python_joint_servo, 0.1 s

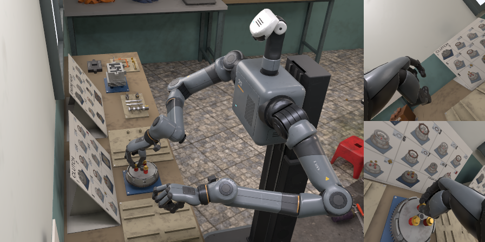R joints 47 34 -66 109 19 -98 99, 554 -41 93, 1 1 -100, 91 -41 1, 5, tips 16 36 124, 24 55 125, 6 60 125, -14 43 57. L joints -24 56 -3 129 -6 -19 57, 529 307 198, 64 -12 -75, -74 14 -66, 13, tips 17 -26 108, 26 -67 110, 6 -44 75, -13 -40 67. Torso joints 711. Base. Camera 731 1221 1154, -23 -80 -55, -97 25 4
right.servo_j([0.824, 0.594, -1.156, 1.896, 0.333, -1.708, 1.720])
right.gripper.move(0.005)
right.move_thumb(0.016, 0.036, 0.124)
right.move_index(0.024, 0.055, 0.125)
right.move_middle(0.006, 0.060, 0.125)
right.move_ring(-0.014, 0.043, 0.057)
left.servo_j([-0.416, 0.980, -0.057, 2.248, -0.101, -0.324, 0.993])
left.gripper.move(0.013)
left.move_thumb(0.017, -0.026, 0.108)
left.move_index(0.026, -0.067, 0.110)
left.move_middle(0.006, -0.044, 0.075)
left.move_ring(-0.013, -0.040, 0.067)
torso.move(0.711)
base.move(0.000, 0.000, 0.000)

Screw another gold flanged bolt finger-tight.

right.servo_j([0.825, 0.601, -1.141, 1.905, 0.356, -1.707, 1.700])
right.move_thumb(0.016, 0.036, 0.123)
right.move_ring(-0.013, 0.043, 0.057)
left.servo_j([-0.417, 0.979, -0.057, 2.249, -0.102, -0.325, 0.993])
left.move_index(0.026, -0.067, 0.109)
left.move_ring(-0.013, -0.040, 0.066)
